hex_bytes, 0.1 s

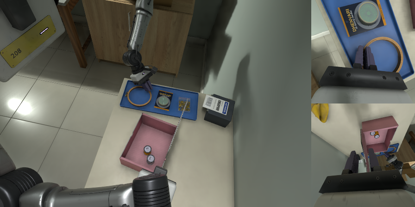R 44 598 107, 12 94 32, -93 0 36, 30. L 18 828 607, 48 77 -43, -66 0 -75, 6. Base. Camera 856, 6 85 53, 100 -7 0

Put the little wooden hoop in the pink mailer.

800800800800800800AF5876801776800800800FFE800800800
